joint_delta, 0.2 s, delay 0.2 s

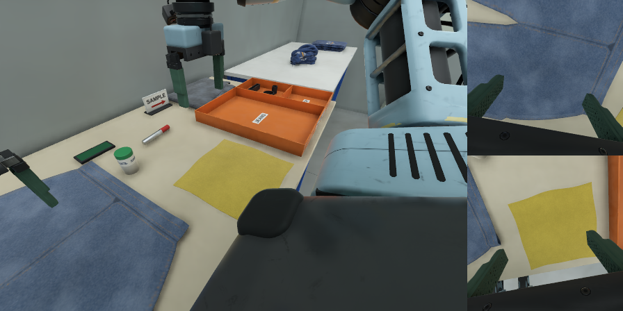R joints 14 129 35 99 127 -93 28, 459 -375 238, 0 0 -100, 0 -100 0, 110. L joints 144 9 -90 80 109 -97 72, 513 -7 164, 0 0 -100, 0 -100 0, 110. Torso joints 296. Base. Head -58 40. Camera 189 -72 387, 41 -65 -64, -85 -53 0

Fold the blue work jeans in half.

R502499500502500499501500 L501501501503500500502500 B580500500 E500500
